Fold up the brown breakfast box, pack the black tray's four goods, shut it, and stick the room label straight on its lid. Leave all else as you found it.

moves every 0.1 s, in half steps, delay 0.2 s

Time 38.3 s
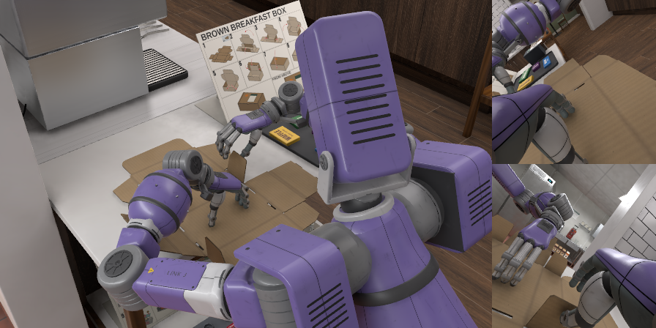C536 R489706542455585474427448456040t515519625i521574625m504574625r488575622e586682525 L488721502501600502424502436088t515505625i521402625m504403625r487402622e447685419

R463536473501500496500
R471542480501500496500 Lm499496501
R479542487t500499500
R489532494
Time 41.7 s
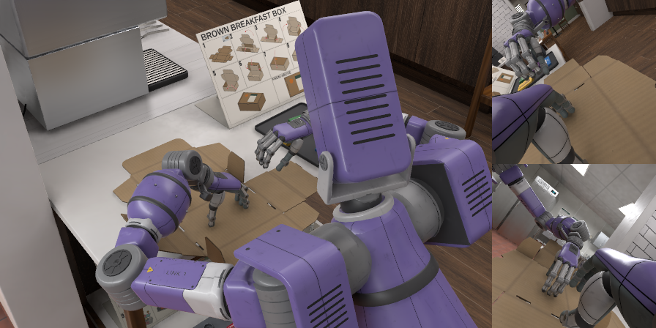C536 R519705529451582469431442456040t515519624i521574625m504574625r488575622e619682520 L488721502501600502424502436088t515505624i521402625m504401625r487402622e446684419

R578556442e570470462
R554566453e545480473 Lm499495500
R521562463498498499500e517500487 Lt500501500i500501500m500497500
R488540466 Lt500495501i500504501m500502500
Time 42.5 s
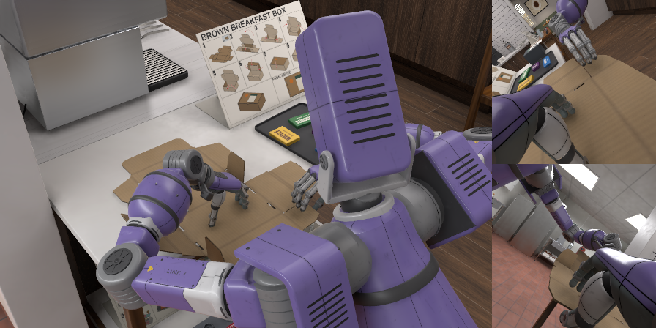C536 R537721507451579463438438452040t515519625i521574625m504574625r488575622e638680510 L488721503501600501424501435087t515504625i521404626m504402625r487402622e446684419

R479452487t500498500i500502500m500502500r500502500 Lt500483502
R474454483t500495500i500504500m500504500r500504500 Lt500485502i500505501m500505501
R468458477t500497500i500503500r500503500 Lt500487501
R463466473501500498500t500494500i500507500m500507500r500507500
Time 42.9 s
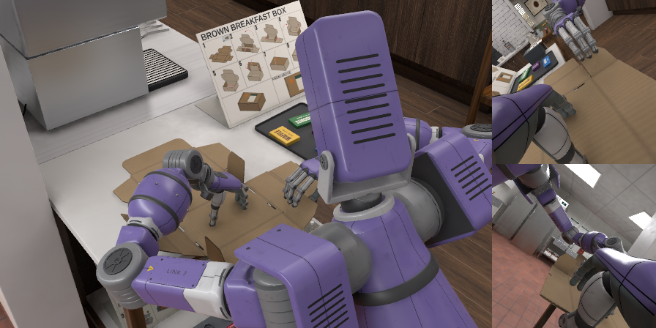C536 R533713503453581464436441451048t515515625i521577625m504577626r488577622e637678511 L488720503501600501424501435082t515502626i521407626m504402625r487402622e446683419

R460474470t500498500i500503500m500503500r500503500 L499520497
R454484466t501495499i500506500m500506500r500506500e471508518
R455494464500500500500 Lt500490501i500503500
R455504464t501494499i500507500m500507500r500507500 Lt500492501i500502500m500503500
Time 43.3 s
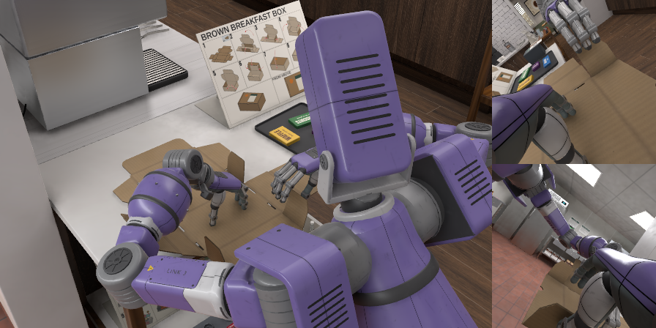C536 R525705498453581465435442451061t515507625i521583626m504583626r488583622e633679514 L488720502500600501424501435082t515501626i521407627m504402625r487402622e446683419

R454514466t501497500i500503500m500503500r500503500 Lt500493501i500501500
R460526470t501493500i500507500m500507500r500507500 Lt500495500m500502500
R465534473t500497501i500503500m500503500r500504500 Lt500497500i500499500
R475536481497500501500t500494500i500506500m500506500r500506500 Lt500499500i500498500m500501501
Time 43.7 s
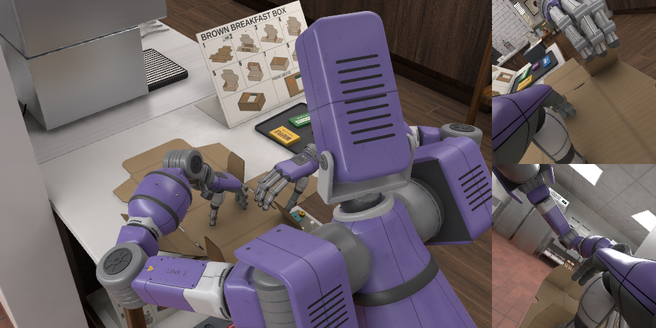C536 R516706490454581465435442451074t515500624i521589626m504589626r488590622e625682517 L488720502500600501424501435082t515501626i521407626m504403625r487402622e446683419

R481534487497500503500t500497500i500503500
R489520494496500505500t500496500i500505500m500505500r500504500 Lt501500500i500497499m500500501
R497504501r500503500 Lt500501500
R508484509499500504500t500499500
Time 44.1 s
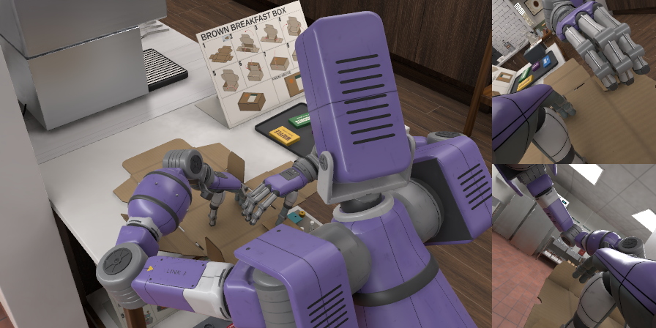C536 R510712485453581464436441451087t515493624i521596626m504595626r487596622e620688518 L488720502500600501424501435082t515502625i521407626m504403625r487402622e446683419

R519466519496500505500t500500499 Li500498500m500499500
R536456531492500510500t500500499e542478489 Lt500501500
R549458537486500516500t500501500
R560470541479500525500t500501501e558504465
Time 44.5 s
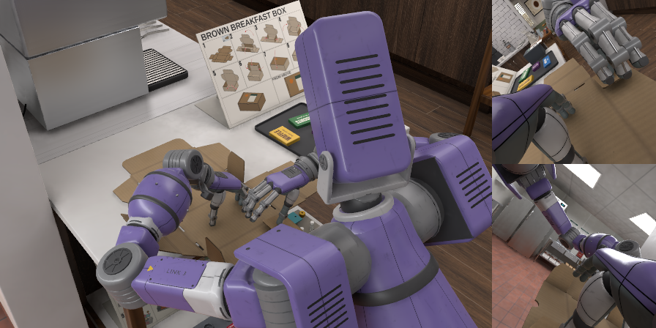C536 R512709487451579463437438452091t515493624i521599626m504598626r487599622e622687517 L488721503500600501424501435084t515502625i521403625m504403625r487402622e446683419

R564488541475500532500t500502501e556526453
R561522527470500539500e542554444
R554554510469500542500e522592429
R537572497473500537500e498610423
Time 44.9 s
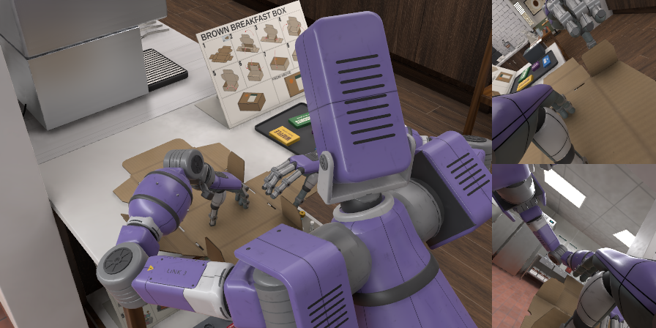C536 R523702494439564454449423461090t515494624i521599626m504598626r487599622e634687510 L488721503500600501424501435085t515502625i521402626m504403624r487402622e446683419

R518570496478500527500e479604430
R494546487489498513500e472576451
R477518480e476548471
R470494477501500498500e482528484 Lt500502499
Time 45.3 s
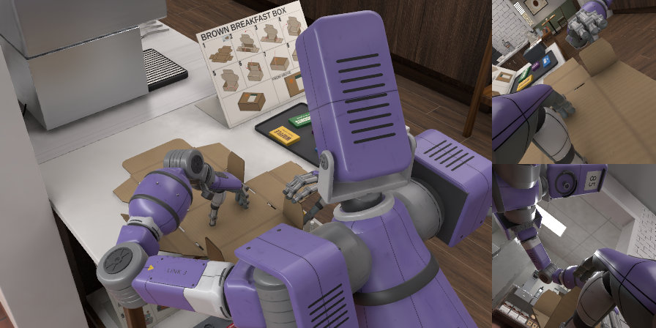C536 R531713494425536444471407478089t515495625i521599626m504598626r487599622e635707496 L488721503500600501424501435085t515502625i521402626m504403624r487402622e446683419

R471482480502500494500e485520489
R477468486505500491500e492508497
R481456494510500489500e495496509
R482452503511500487500t499506501e494490519
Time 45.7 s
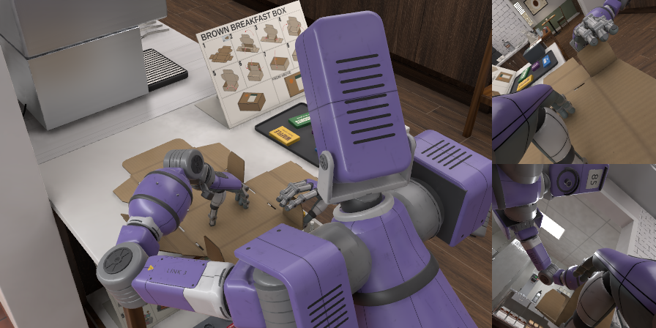C536 R526713490426536443471407478091t515493624i521599626m504598626r487599622e630715491 L488721503500600501424501435085t515503625i521402626m504403624r487402622e446683419

R480450510511500487500t499509502
R475454519508500488500t498511502
R471462524507500492500t498512503
R469472530504502493500t498513503
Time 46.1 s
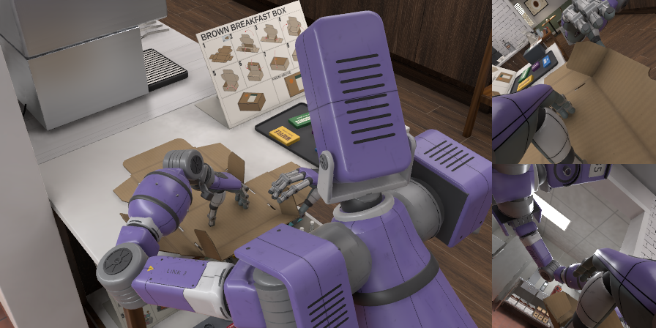C536 R523705490430547446463412472096t516488623i521599626m504598626r487599622e629713495 L488721503500600501424501435086t514504624i521402626m504404624r487402622e446684419

R468476532504500495500t497514503
R471484530t496513502
R479492525
R496502507
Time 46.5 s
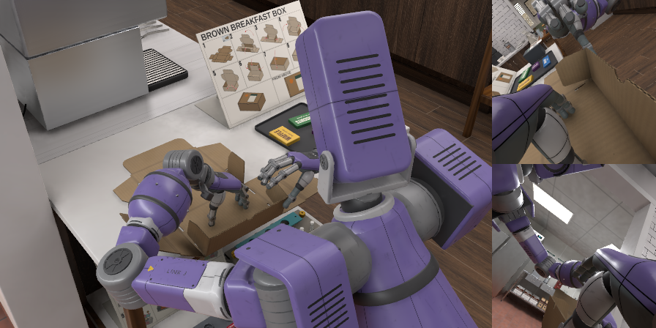C536 R517698496432552448458415469089t517495625i521599626m504598626r487599622e623709502 L488721502500600501424501435086t514504624i521402626m504404624r487402622e446684419

R513508492t495505500
R530514485499502502500t495503500e538496481
R542520487499500504500t495500499e546496475
R547524492498500506500t496497499
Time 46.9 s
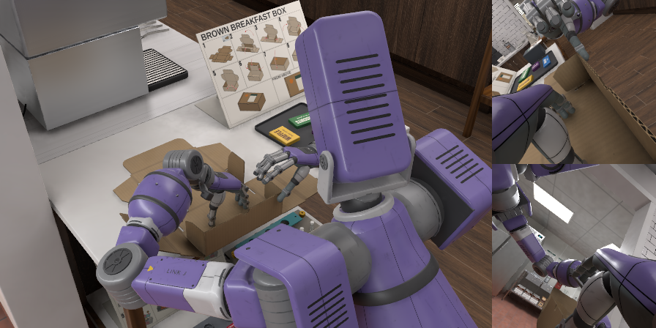C536 R516697497433553448458415468082t516502626i521599626m504598626r487599622e621709503 L488721502500600501424501435086t514504624i521402626m504404624r487402622e446684419

R543524497t497495499
R525518500497500501500t498495499e516508476
R511510499t499495499
Rt502496500
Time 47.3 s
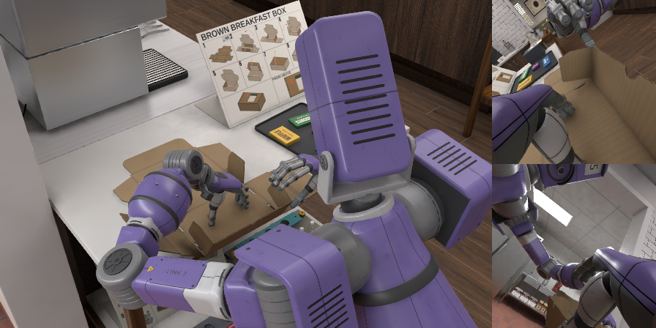C536 R525701495431550448460413470083t513501625i521599626m504598626r487599622e630709498 L488721502500600501424501435086t514504624i521402626m504404624r487402622e446684419

Rt503498500
R501502504t503503501i500499500m500499500r500499500
R515502524504500495500t502509500i500493500m500493500r500493500
R535504547508500490500t501511500i500489500m500489500r500489500
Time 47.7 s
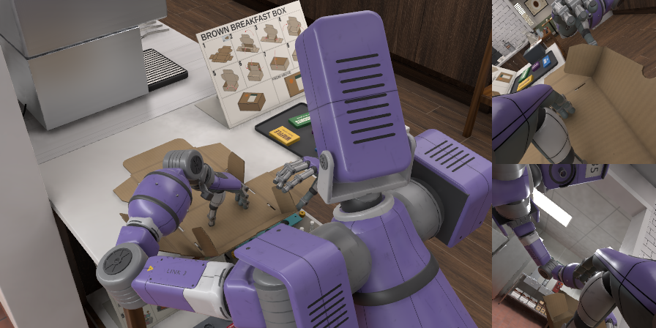C536 R526702495431550448460413470088t513495624i521599626m504598626r487599622e631710496 L488721502500600501424501435086t514504624i521402626m504404624r487402622e446683419

R552508572511500485500t500505500i500494500m500495500r500495500e518470515
R563512590512502483500t500509500i500495500m500497499r500495500e513470517
R562518605511502485500t500500499i500500499m500498500r500499500
R554524609508500488500t500505500i500498500r500497500
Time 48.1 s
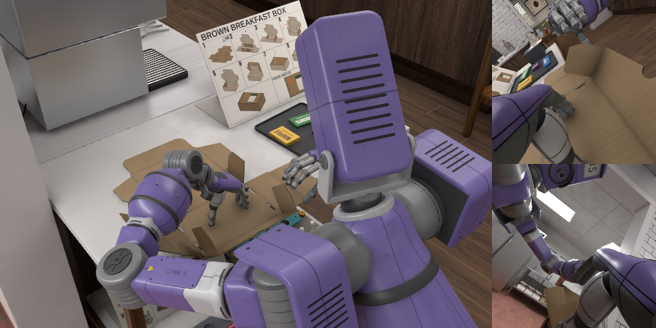C536 R533703503434556450455417466069t515505625i521589626m504589626r487590622e634706498 L488721502500600501424501435086t514504624i521402626m504404624r487402622e446683419

R549528611508500490500t501522497i499487499m500491499
R547530606508500490500t500499500i500498500m500498500
R529548565
R505566516e485512501
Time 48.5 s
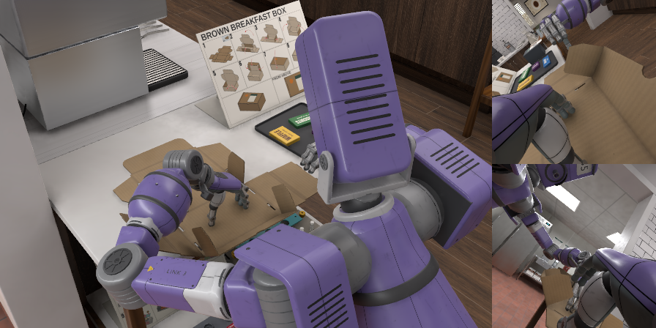C536 R546708526439565455448424461055t515515624i521584626m504586625r488588622e631701504 L488721502500600501424501435086t514504624i521402626m504404624r487402622e446684419

R480556483
R465518473m500501500
R463486473
R470464477
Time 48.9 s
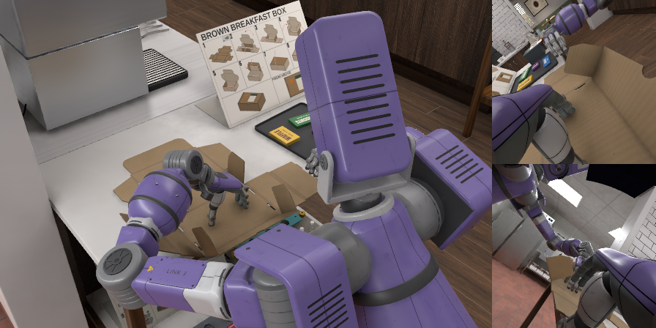C536 R549718533440567456446426460063t515508624i521586625m504586625r488587622e627703506 L488721503500600501424501435086t514505624i521402626m504404624r487402622e446684419

R480446485
R484436491
R481434494500500500500
R475434494e496478518
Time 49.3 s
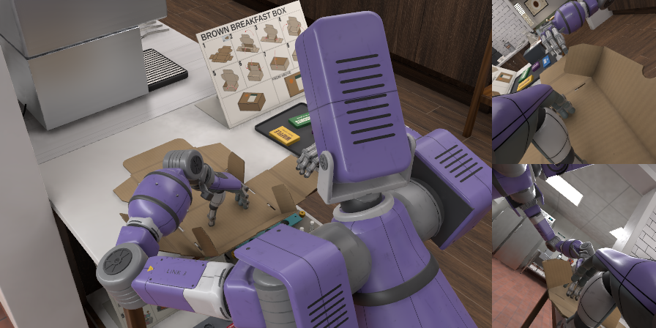C536 R542712528441568457445427460065t515506624i521586625m504586625r488587622e627703505 L488721503500600501424501435086t514505624i521402626m504404624r487402622e446684419

R467440491
R462442487t499502500
R458446482501500498500
R453450478503500497500t499503500
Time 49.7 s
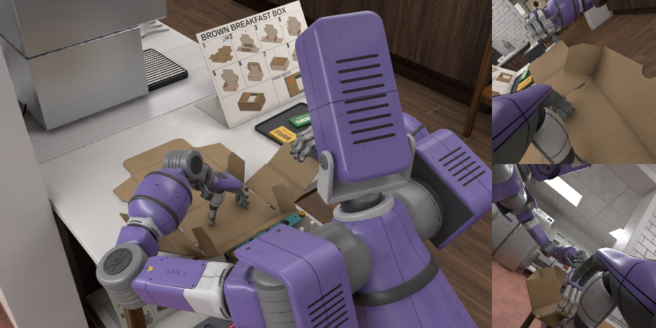C536 R538698526441568457445427459065t516506624i521586625m504586625r488587622e626699509 L488721503500600501424501435086t514505624i521402626m504404624r487402622e446684419

R449458477504500495500
R445462475504500493500
R442468472504500493500
R441476468507500492500t499503500
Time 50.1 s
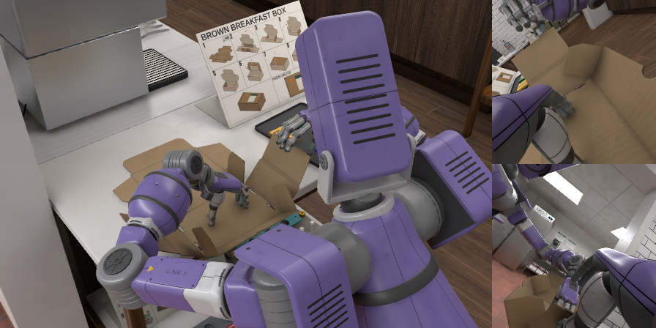C536 R528688521443571458443429458065t516507624i521586625m504586625r488587622e621697513 L488721503500600501424501435086t514505624i521402626m504404624r487402622e446684419

R439482467507502492500e461486521
R439488469506502494500t498502500e460486518
R445492469506500494500
R454494472507500492500t499502500i500497500m500498500r500498500
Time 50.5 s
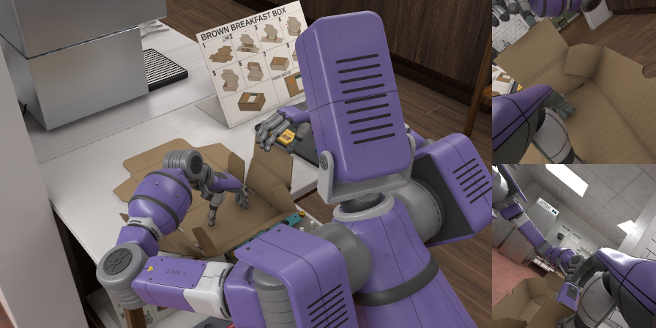C536 R516682515448576461439435455064t515508624i521586625m504586625r487587622e612694518 L488721503500600501424501435086t514505624i521402626m504404624r487402622e446684419

R475484487512500483500t500501500i500492500m500492500r500493500
R495472503519500475500i500488500m500488500r500489500
R509468516522502473500t501500500i500488500m500488500r500488500
R518474523519502475500t501501500m500491500r500491500
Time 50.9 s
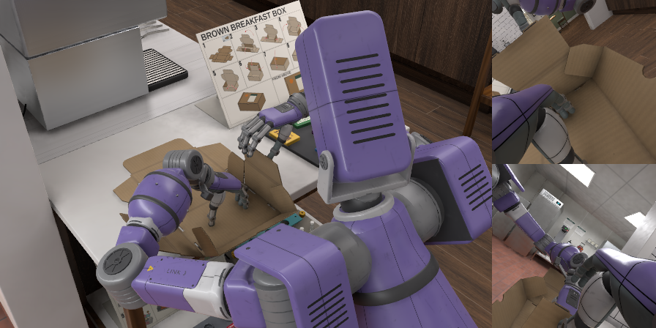C536 R507680510455582466434443451060t514508624i521582625m504584625r488584622e604691521 L488721503500600501424501435086t514505624i521402626m504404624r487402622e446683419

R513486519509500484500t501511500i500498500m500500499r500496500
R505494510504500493500t501513499i500499499m500501499r500496500
R499502502t501513499i500497499m500500499r500496500
Rt500501500i500496500m500496500
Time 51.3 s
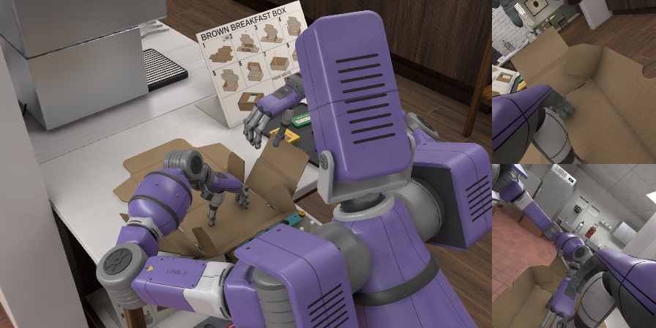C536 R511675513469592478425462445046t515511624i521571625m504572625r488572622e600681525 L488721502500600501424501435086t514505624i521402626m504404624r487402622e446683419

Rt499503501m500496501
Rt499503501m500497501
Rm500497500
R497500501t500505499i500498500
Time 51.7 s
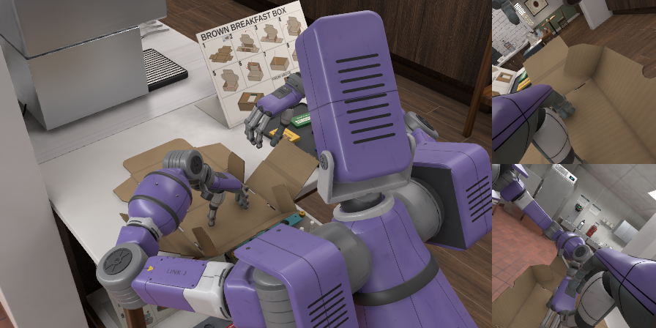C536 R511675513470593478425463445034t515520624i521568625m504570625r488568622e600680525 L488721502500600501424501435086t514504624i521402626m504404624r487402622e446683419

Rt502521494i499488497m500493498
Rt500504499i500499500m500499500
R497502501t500496502i500504501m500501501
Rt499490503m500503501
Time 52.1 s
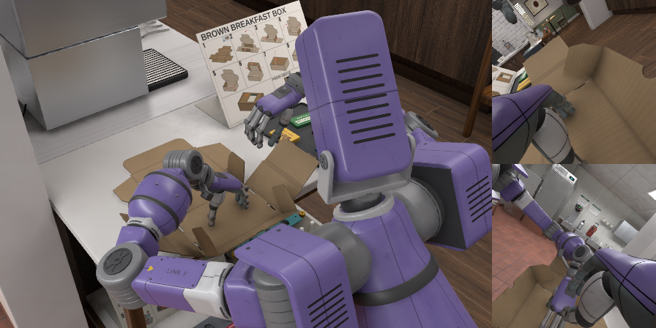C536 R510675513470593478425463445020t515530623i521563624m504566625r488568622e600680525 L488721502500600501424501435086t514504624i521402626m504404624r487402622e446683419

R492508512502498494500t500496501i500502500m500501500r500499500
R478520533506498483500
R462534557508498469500
R449546578511498460500
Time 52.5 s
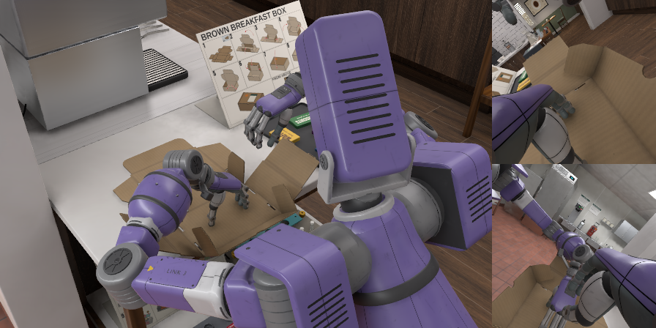C536 R510675514471593478425464445025t515527624i521567625m504567625r488568622e599680525 L488721502500600501424501435086t514505624i521402626m504404624r487402622e446683419

R444558587515498456500
R445568583512498464500
R452584568508498475500r500498500
R464600551506500487500t500505499i500499500m500499500
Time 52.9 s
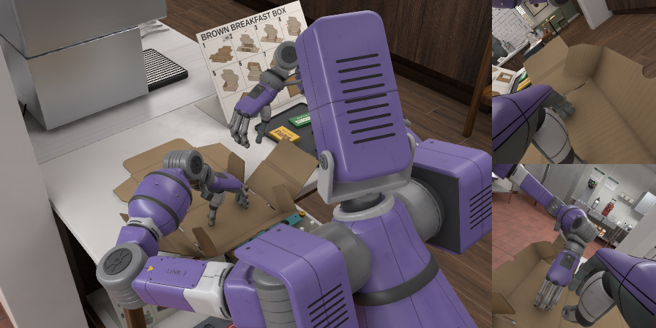C536 R502685529497599485420488442025t515527624i521566625m504567625r488567622e580673527 L488721502500600501424501435086t514505624i521402626m504404624r487402622e446683419

R477602532t500501500i500500501r500498500e476524490
R488594517t500504500i500497500m500496500r500496500e494532494
R496564505i500496500m500496500r500494500e505528497
R498534499t500503500i500495500m500496500r500494500
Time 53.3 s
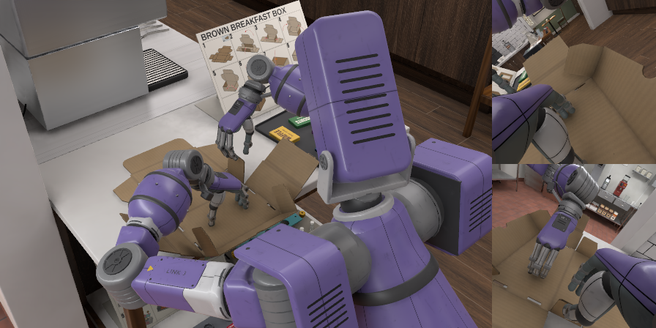C536 R494704540509599488420500441022t515530624i521566625m504566625r488565622e566673523 L488721503500600501424501435086t514505624i521402626m504404624r487402622e446684419

R499510502t500503500i500496500m500496500r500494500
Rt500503500i500495500m500496500r500494500
Rt500503500i500495500m500495500r500494500
Rt500503500i500495500m500495500r500494499
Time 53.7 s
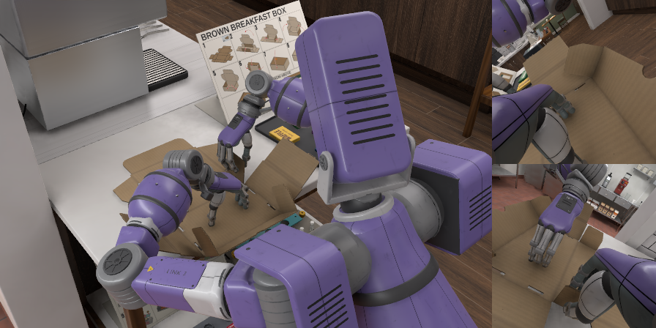C536 R494712540508599489419500441014t515532624i521561625m504561625r488558622e567677523 L488721502500600501424501435086t514505624i521402626m504404624r487402622e446684419

Rt500503500i500495500m500495500
Rt500504500i500495500m500495500r500499500
Rt499500500m500498500
Rt500505498i500498498m500500499r500498499
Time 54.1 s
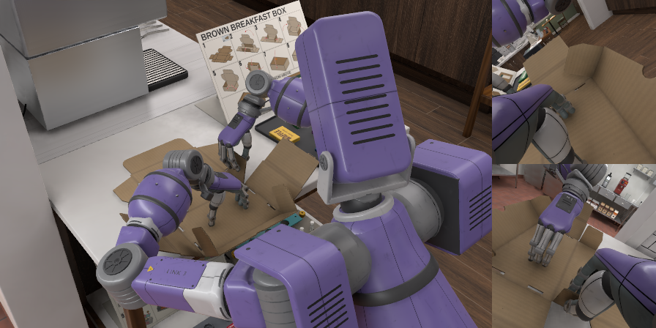C536 R494712540508599489419500441005t515535624i521555625m504555625r487552622e567677523 L488721502500600501424501435086t514505624i521402626m504404624r487402622e446684419

Rt501511496i500496497m500499498r500497499
Rt502515495i499494497m500497498
Rr501497499 L499520497
Rr501495498 L499522497
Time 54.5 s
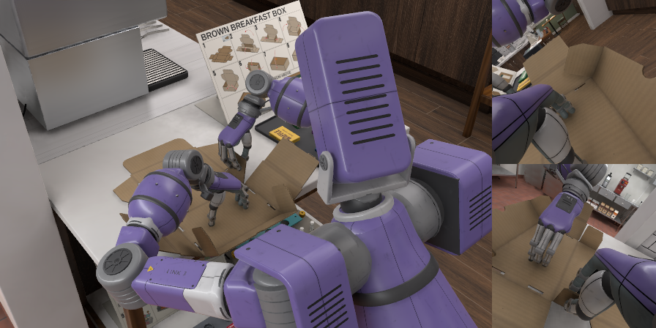C536 R494712540508599489419500441001t515537624i521552624m504553624r487552622e567677523 L488721502500600501424501435086t514505624i521402626m504404624r487402622e446684419

R501500498503500503500i500493498 L499524497
R504498493508500507500
R511496485517500512500 L497524497
R518494479524502516500
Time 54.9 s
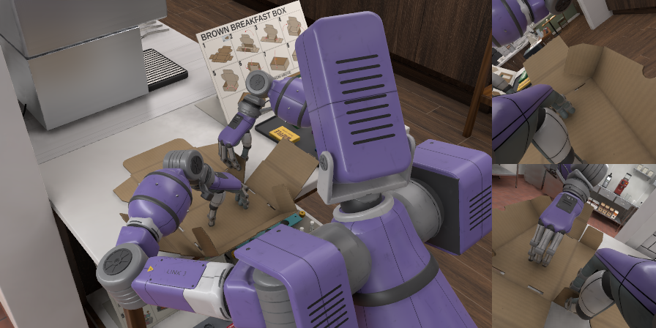C536 R494712540507599490420500441000t515538624i520551625m504553624r487552622e568677523 L488721503500600501424501435086t514505624i521402626m504405624r487402622e446684419

R522496473527500520500
R523500470527500520500
R522502467527500520500
R522506467523500518500
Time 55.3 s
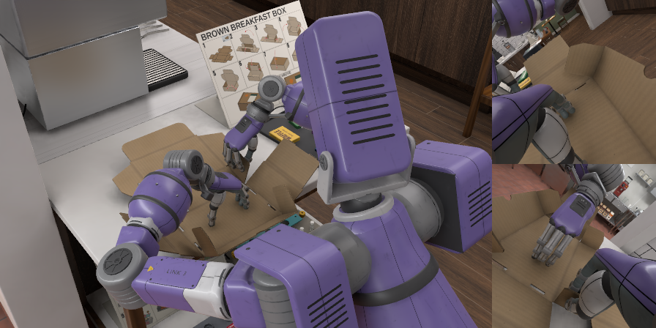C536 R497711537496600506419500441000t514538624i521551625m504552624r487552622e581682525 L488721502500600501423501436087t514505624i521402626m505404624r487402622e446684419

R521512469518500516500
R520518471515500513500
R518524472514498509500t506514495
R517530474512498508500
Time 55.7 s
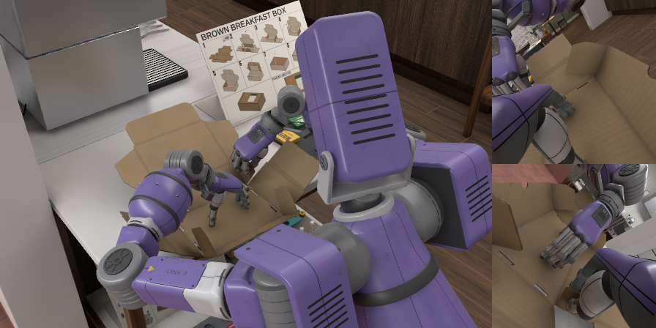C536 R500711532482595525419500441000t512538624i521551625m504552624r487551622e595685524 L488721502500600501423501436087t515505624i521402626m506403624r487402622e446684419

R513530479508500507500t509514496i499494497r501497499
R511530485505500504500
R508528490502500501500 L494516498
R503526497 L494502498
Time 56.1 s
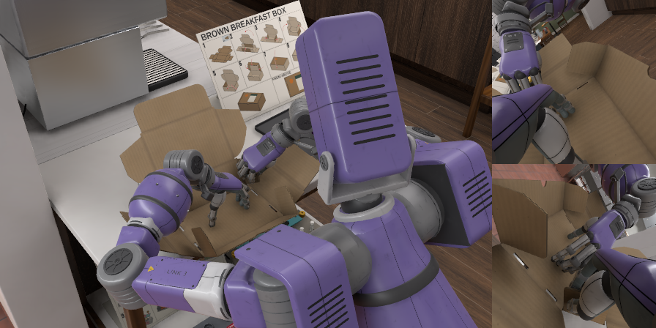C536 R503714528474590534419499441000t512538623i521551625m504552624r487551622e604688522 L488721502500600501423501436087t515505624i521402626m505403624r487402622e446684419

R500524500e503500499 L495478496
R501520503 L499446489
L505426478
L512426464m500499500
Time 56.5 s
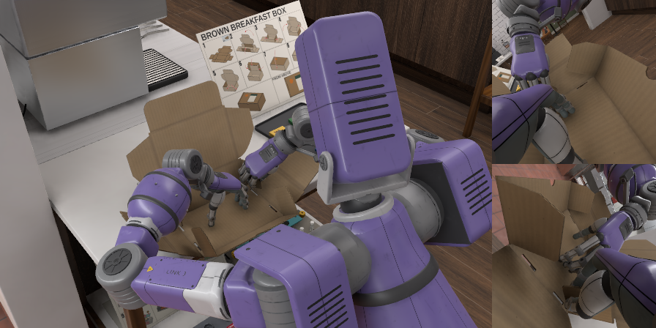C536 R504717526473590536420499441000t516538624i520552625m504552624r488551622e606689522 L488719502500600500424500436087t515504624i521402626m504402625r487402622e446683419

L515434456
L515444461
L511462472
L506480489
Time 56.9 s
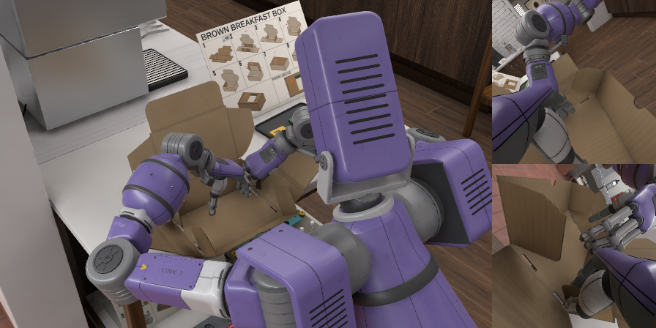C536 R504717526473589536420499440000t516539624i520552625m504552624r488551622e606688522 L490704495500600501424501435087t515504624i521402626m504402625r487402622e443677416

L501496498
hold
hold
R499508502t502507498i500496499m500499500r500498499 L484516511
